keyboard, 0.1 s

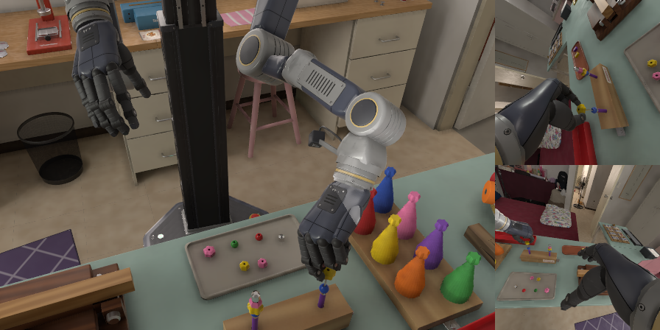R -174 355 569, 40 91 -11, 0 -12 -99, 96, tips 15 -12 123, 21 106 124, 4 106 125, -13 107 122, -28 104 102. L 125 535 391, 18 94 -29, 80 3 60, 8, tips 15 -31 124, 15 -63 125, 6 -45 62, -10 -43 56, -22 -42 51. Base. Camera 684, 0 64 77, 100 0 0

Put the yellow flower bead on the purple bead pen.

L> f7 x8
